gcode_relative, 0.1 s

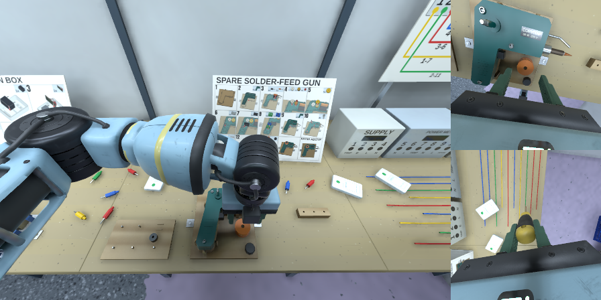R 384 -557 236, -7 -27 -96, -95 -27 15, 31. L 377 -49 83, 0 1 -100, 0 -100 -1, 57. Base. Head 0 45. Camera 201 0 498, 71 0 -71, 0 -100 0

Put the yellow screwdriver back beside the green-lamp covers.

T1 G91 G1 X-1.8 Y-22.8 Z-9.4 A-1.3 B-2.1 C-6.7 S0.3
